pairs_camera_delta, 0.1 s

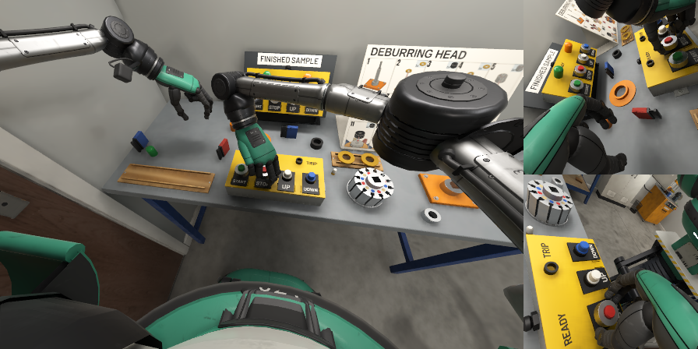R 7 -10 478, 1 57 82, 54 69 -49, 45, tips 15 17 124, 24 76 125, 7 77 126, -10 40 66, -21 39 60. L -201 -182 532, 1 57 82, -97 19 -12, 46, tips 15 -16 124, 24 -77 126, 6 -77 126, -10 -40 66, -21 -39 60. Base. Head 9 49. Camera 463, -2 -57 -82

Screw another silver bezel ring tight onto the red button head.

R: position x=+0 y=+1 z=+0 rotation rx=+0.0 ry=+0.7 rz=+1.0 grip=-7 thumb thumb_x=+0 thumb_y=+4 thumb_z=+0 index index_x=+0 index_y=-4 index_z=+0 middle middle_x=+0 middle_y=-5 middle_z=+0 ring ring_x=+0 ring_y=+0 ring_z=+0 little little_x=+0 little_y=+0 little_z=-1 | L: position x=+0 y=+0 z=+0 grip=-1 thumb thumb_x=+1 thumb_y=+0 thumb_z=+0 index index_x=+0 index_y=+0 index_z=+0 middle middle_x=+0 middle_y=+1 middle_z=+0 ring ring_x=+0 ring_y=+0 ring_z=+0 little little_x=+1 little_y=+0 little_z=+0 | base forward=+0 left=+0 turn_left=+0.0 | head pan=-0.1 tilt=-0.1
